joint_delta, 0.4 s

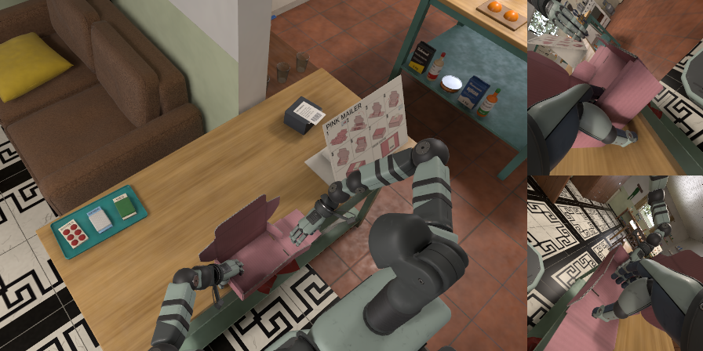R joints 107 50 31 112 3 -23 -123, 383 -147 912, 2 19 -98, -5 98 19, 57, tips 13 2 105, 18 71 106, 3 72 105, -11 72 102. L joints 57 44 99 93 49 -3 -137, 429 114 834, 1 -1 -100, -9 100 -1, 61, tips 12 -2 104, 18 -76 105, 4 -75 105, -11 -77 102. Torso joints 817. Base. Camera 47 333 2120, 42 -36 -83, -59 -81 5

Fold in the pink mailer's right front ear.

R490579415530486491399496t500504500i500500500m500500500r500500500 L500485490480507511499505t500500500i501498500m497491502r500499500 T499 B500500500
